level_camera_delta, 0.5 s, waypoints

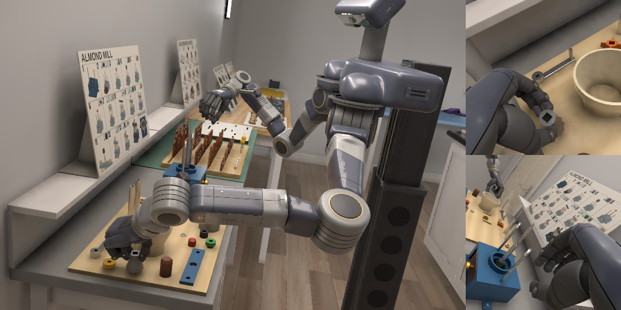R -31 333 1505, -27 85 -45, -39 -53 -75, 20, tips 15 30 124, 21 64 125, 4 64 125, -12 65 122, -28 67 109. L -148 496 821, 12 93 36, 95 0 -32, 17, tips 15 -30 124, 23 -62 125, 7 -62 125, -10 -40 59, -21 -40 54. Base. Camera 549, 4 29 96, 99 -13 0

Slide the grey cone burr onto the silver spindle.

R500500500500500500501t500500500i500500499m500501500r500500500l500501500 L500430530500500500485t501489497i499504499m500506498r499499498l500499499 B500500500
